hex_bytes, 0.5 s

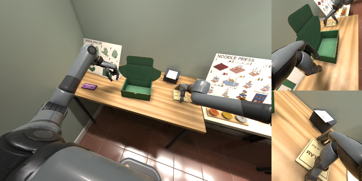R 338 539 460, -6 100 3, 12 -3 99, 96, tips 17 -20 118, 30 112 121, 6 114 120, -19 114 117. L -157 417 506, 11 97 -22, -89 -1 -46, 10, tips 17 -28 124, 25 -65 125, 6 -44 75, -13 -40 66. Head 18 47. Camera 1353, 0 73 68, 100 0 0

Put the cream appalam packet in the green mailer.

7DB80882E7DF7F39F70008008008008008008008008008008008008008007FF800800800800E31800800800800800800800800800800800800800800
